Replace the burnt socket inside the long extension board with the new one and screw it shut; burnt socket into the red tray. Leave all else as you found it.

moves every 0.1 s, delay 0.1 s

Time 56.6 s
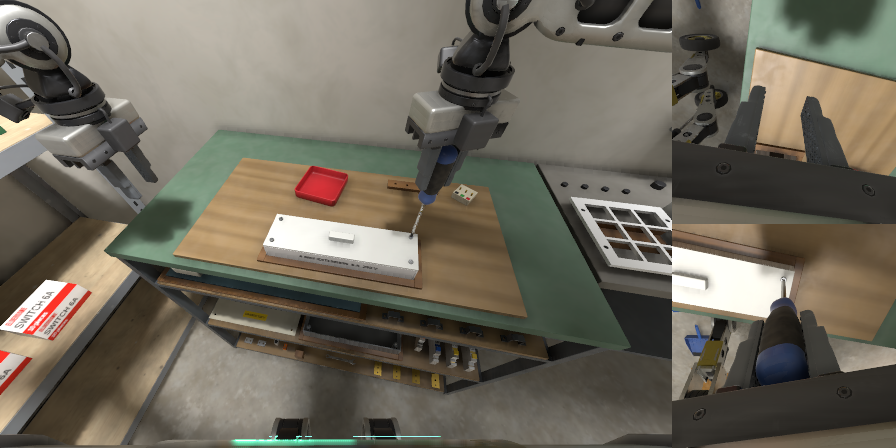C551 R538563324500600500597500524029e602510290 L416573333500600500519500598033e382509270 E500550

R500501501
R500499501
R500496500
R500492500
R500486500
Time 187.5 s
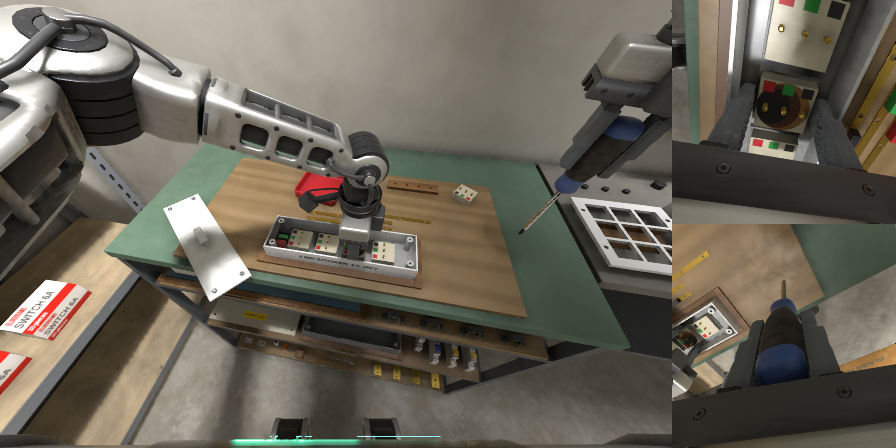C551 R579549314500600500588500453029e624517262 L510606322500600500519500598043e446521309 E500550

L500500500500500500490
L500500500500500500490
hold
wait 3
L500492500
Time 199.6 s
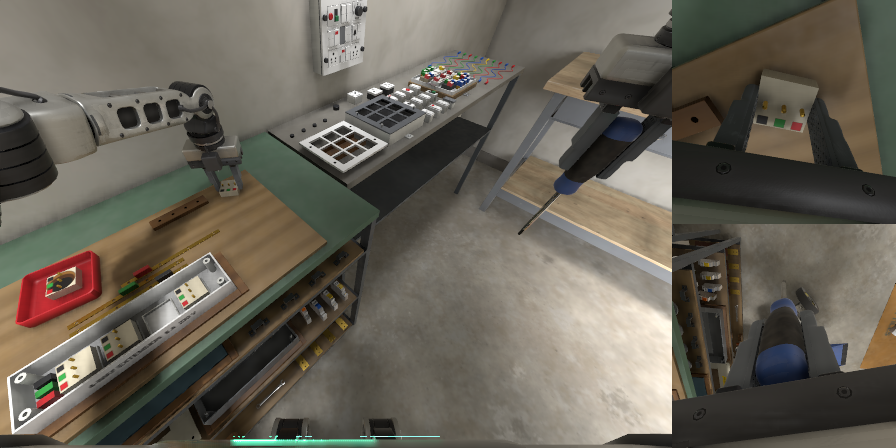C551 R579549314500600500588500453029e624517262 L432607370500600500599500515043e415533303 E500550

L500475500
L503472498500501500500
L516478492500506500500
L529487485499511500500
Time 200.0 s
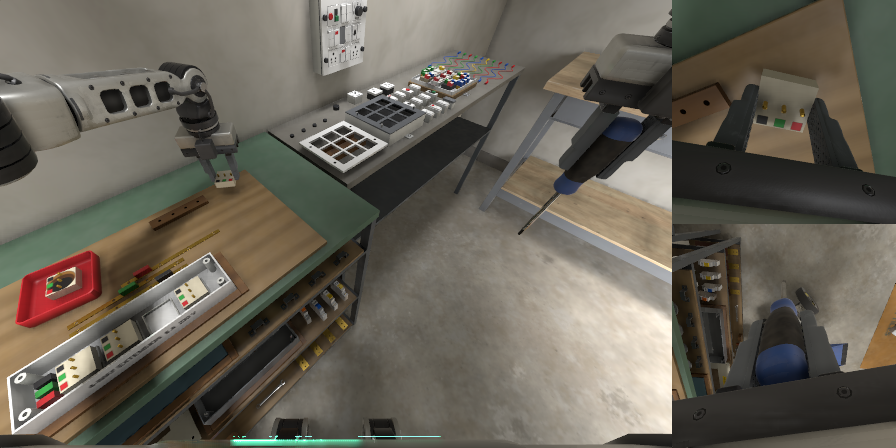C551 R579549314500600500588500453029e624517262 L434597370500600501599500514043e412528302 E500550

L539494480499515500500
L544498477500518500500
L547500476500519500500
L548501476500518500500
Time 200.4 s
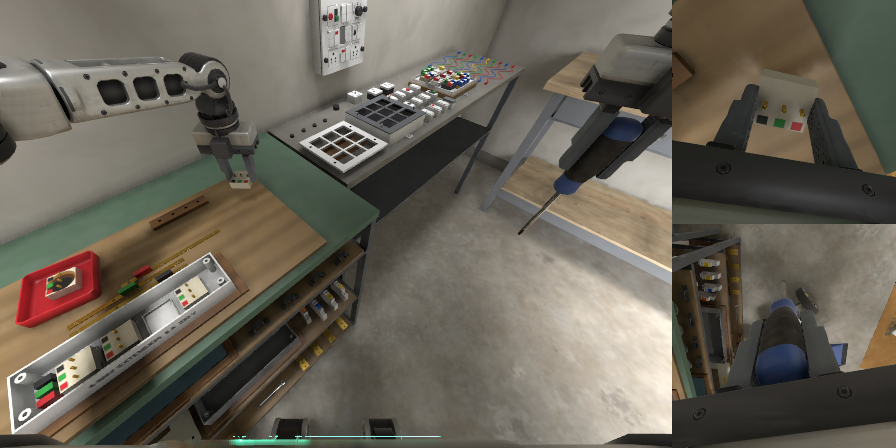C551 R579549314500600500588500453029e624517262 L451594361499600500599501490043e413525302 E500550

L547501476500518499500
L547500476499518499500e517495507
L547500476499518500500
L547500476500518500500
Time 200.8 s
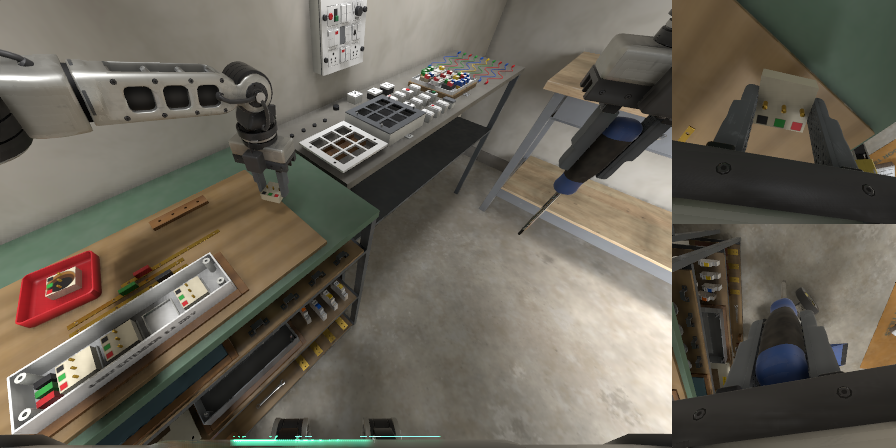C551 R579549314500600500588500453029e624517262 L471594350500600500593500464043e420523305 E500550

L546500477500518500500
L542500479500517500500
L532500484500513500500
L520500489500511499500
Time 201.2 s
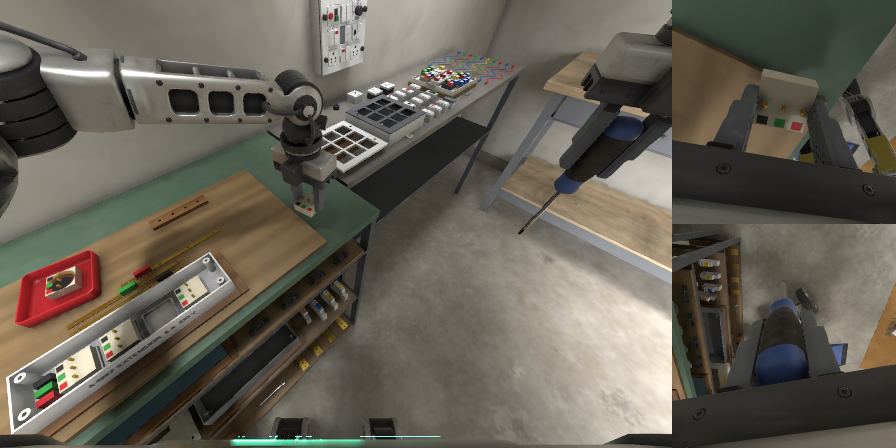C551 R579549314500600500588500453029e624517262 L490594341499600500581501441043e429523308 E500550

L510500495499524499500
L503500499499539500500
L500500500500546500500
L499500500500548500500
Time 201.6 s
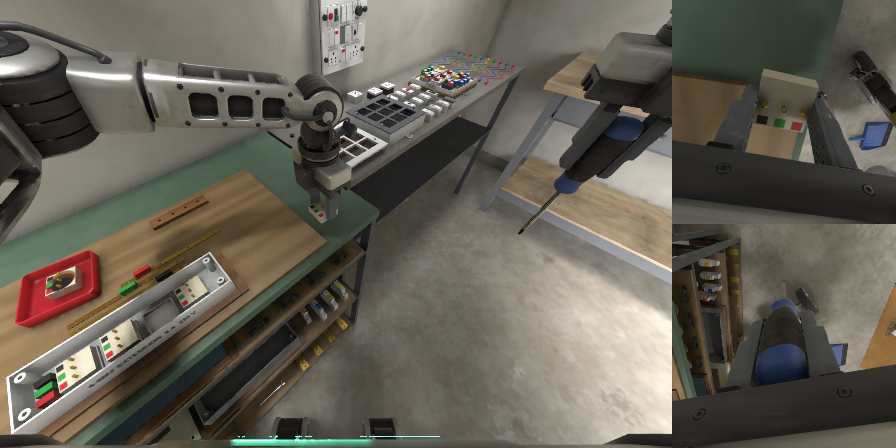C551 R579549314500600500588500453029e624517262 L494594339500600500549500413043e431524308 E500550

L499500500500548500500
L500500500500545500500
L500500500500529500500
hold
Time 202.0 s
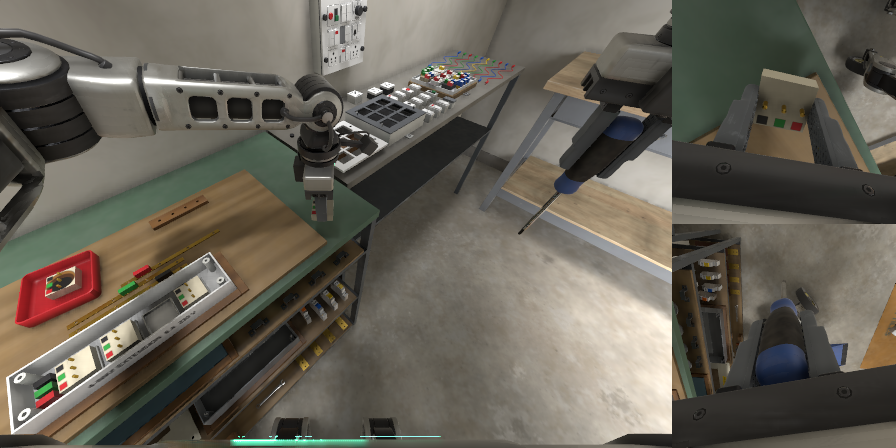C551 R579549314500600500588500453029e624517262 L494595339500600500484500401043e430525308 E500550

hold
hold
B500500502
B500500509
B500500519
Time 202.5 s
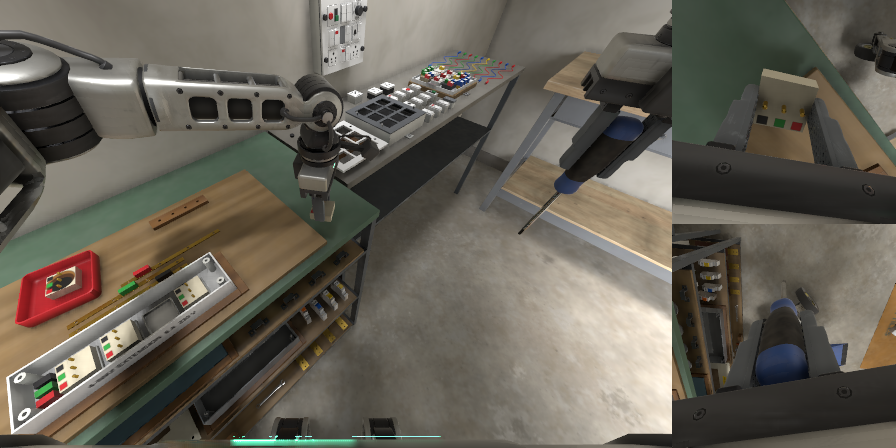C551 R579549314500600500588500453029e624517263 L494595339500600500481500402043e430526307 E500550

B500500530
B500500539
R499500501 L499500500 B500500548
B500500556
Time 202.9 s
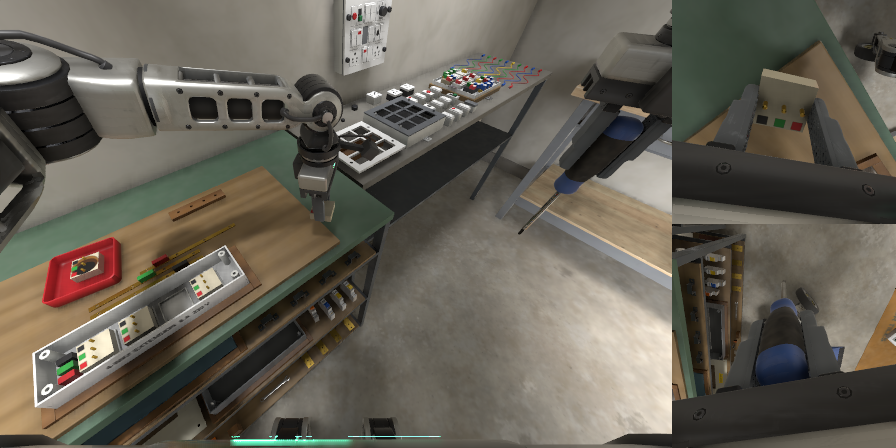C551 R579549314500600500588500453029e623517265 L494595339500600500481500402043e429525306 E500550

B500500563
R499499500 B500500568
B500500573
L499499500 B500500577
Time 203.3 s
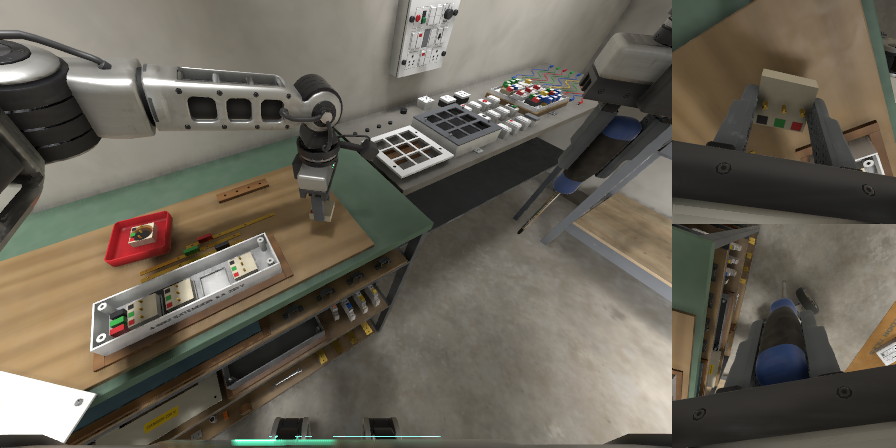C551 R579549315500600500588500453029e623517266 L494595339500600500481500402043e428525306 E500550

B500500580
B500500581
B500500580
B500500579
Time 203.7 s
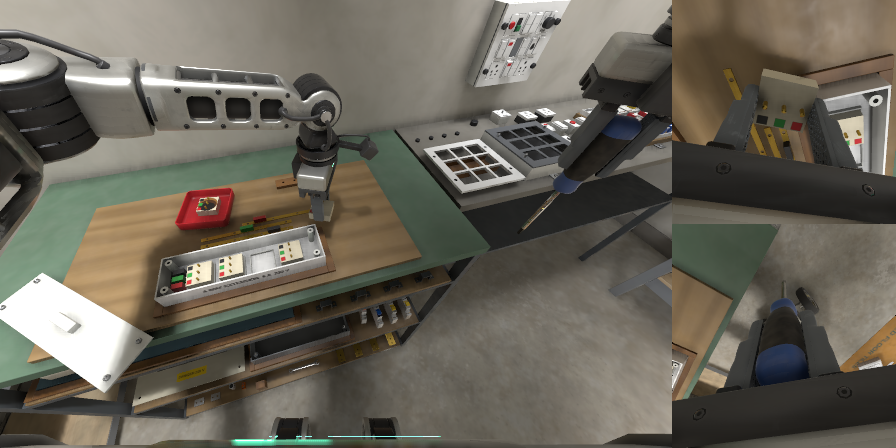C551 R579549315500600500588500453029e623517266 L493594339500600500481500402043e427525306 E500550

B500500576
B500500572
B500500567
B500500561
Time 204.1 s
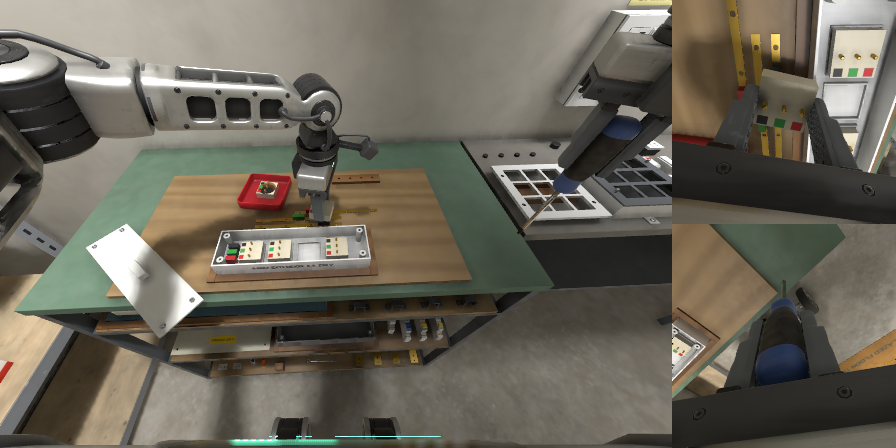C551 R579549315500600500588500453029e623517265 L493594339500600500481500402043e428525306 E500550

B500500553
L501500500 B500500545
B500500536
R501500499 B500500526
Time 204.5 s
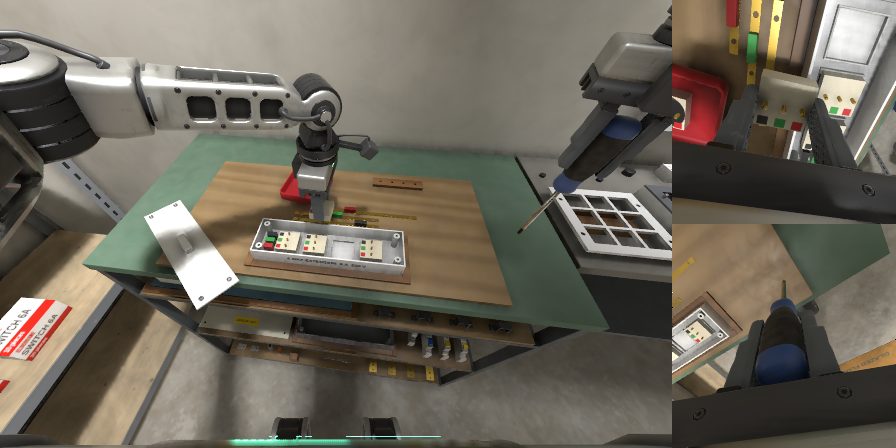C551 R579549315500600500588500453029e623517264 L494594339500600500481500402043e429525307 E500550

B500500516
R501500499 L501500499 B500500507
hold
L501500500
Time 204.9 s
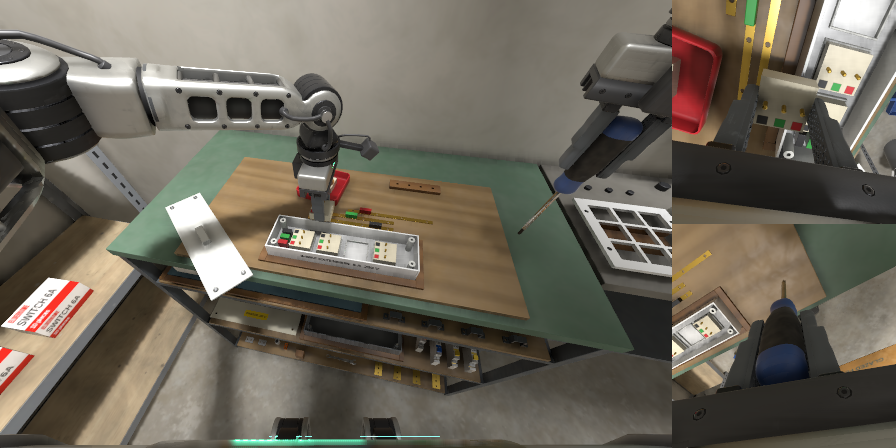C551 R579549314500600500588500453029e624517262 L494594339500600500481500402043e430525308 E500550

hold
hold
hold
L506500494
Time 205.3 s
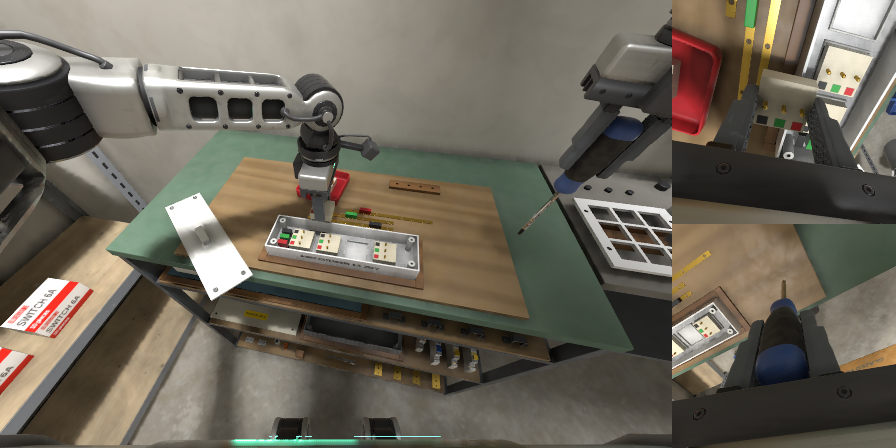C551 R579549314500600500588500453029e624517262 L494594339500600500481500402043e431525308 E500550

L514500486
L525499476
L533500468
L533507468
